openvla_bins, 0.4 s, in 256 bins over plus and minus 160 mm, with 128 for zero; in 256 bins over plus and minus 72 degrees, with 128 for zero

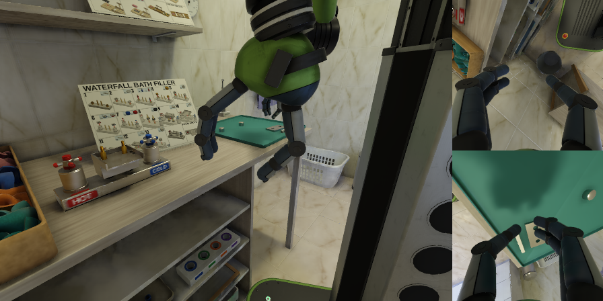R 206 -168 996, -7 82 57, -52 -52 67, 20, tips 0 -19 145, 12 18 147, -12 18 147. L 16 10 281, -34 84 42, 91 40 -6, 60, tips 0 39 145, 12 -38 146, -12 -38 146. Base. Camera 314, -2 -93 -36

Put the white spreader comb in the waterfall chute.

180 135 157 114 121 123 42 128 128 128 128 128 128 128 128 128 128 128 128 128 128 128 122 128 128 128 128 128 128 128 128 128 128 128 128
